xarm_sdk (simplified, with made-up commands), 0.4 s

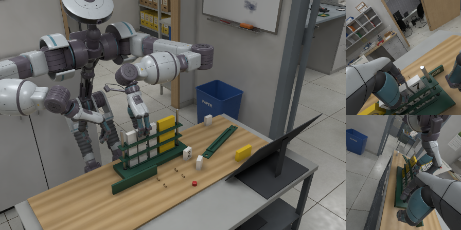R 549 -235 185, 0 0 -100, 33 95 1, 32, tips 21 32 153, 29 84 155, 5 84 154. L 641 -66 203, 3 1 -100, -100 3 -3, 14, tips 21 -40 152, 30 -74 154, 5 -74 155. Base. Camera 1683 -665 988, -69 52 -51, 60 80 0
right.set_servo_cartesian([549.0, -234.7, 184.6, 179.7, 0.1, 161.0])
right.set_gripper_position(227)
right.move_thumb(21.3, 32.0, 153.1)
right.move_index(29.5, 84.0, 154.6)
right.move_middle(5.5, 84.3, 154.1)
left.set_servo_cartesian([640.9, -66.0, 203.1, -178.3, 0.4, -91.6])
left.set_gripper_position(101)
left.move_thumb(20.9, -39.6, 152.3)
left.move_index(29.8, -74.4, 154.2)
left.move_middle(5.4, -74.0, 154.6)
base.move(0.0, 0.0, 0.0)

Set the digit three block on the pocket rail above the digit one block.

right.set_servo_cartesian([612.0, -279.3, 190.1, 179.7, 0.1, 161.0])
right.set_gripper_position(225)
right.move_thumb(21.2, 31.5, 153.1)
right.move_index(29.5, 84.0, 154.5)
right.move_middle(5.4, 84.2, 154.2)
left.set_servo_cartesian([640.9, -66.0, 203.1, -178.3, 0.3, -91.6])
left.set_gripper_position(117)
left.move_thumb(20.9, -38.4, 152.4)
left.move_index(29.8, -75.5, 154.2)
left.move_middle(5.5, -75.0, 154.6)
base.move(-0.1, 0.0, 0.0)
